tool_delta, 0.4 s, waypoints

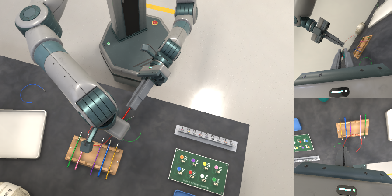R -112 752 164, 0 100 0, -85 0 52, 2. L -52 761 258, -52 0 -85, -55 76 34, 13. Camera 1775, 0 94 35, 100 0 0

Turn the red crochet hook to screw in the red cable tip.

R500500500500500500498 L501500500500500497487
